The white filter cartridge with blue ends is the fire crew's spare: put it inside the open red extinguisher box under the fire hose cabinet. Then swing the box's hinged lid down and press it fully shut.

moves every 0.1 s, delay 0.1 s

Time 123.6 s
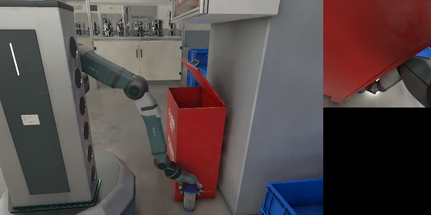C521 R534684440512599507599489488061t515511625i521586626m504589625e474551436

Rt500508500i500489500m500488500
Rt500497500i500496500m500488500
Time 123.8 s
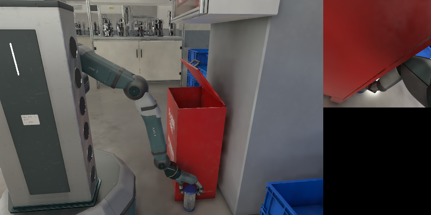C521 R534684439512599507599489488056t515513625i521583626m504586625e474551436

Rt500499500i500500499m500501500
Rt501511498i500494499m500502499
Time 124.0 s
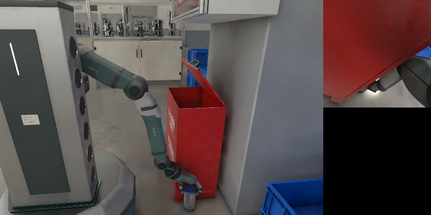C521 R534684439512599507599489488052t515512625i521580626m504579625e474551436

Rt502526495i500487498m500498499
R500499500t502532492i499479496m500491498
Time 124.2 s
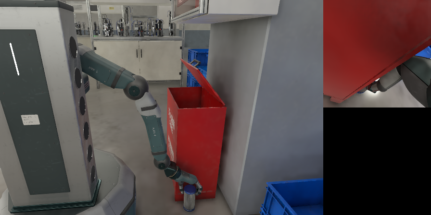C521 R534684439512599507599489488051t515515624i521581625m504582625e474551436

R500495498t502529493i499478496
R499489496500501500500t503531492i499474495m500489498
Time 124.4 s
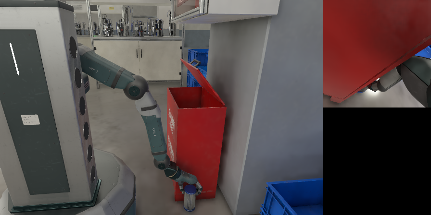C521 R534684439512599507599489488048t515517624i521581625m504580625e475550436

R498482494
R497477492500502499500t503532491
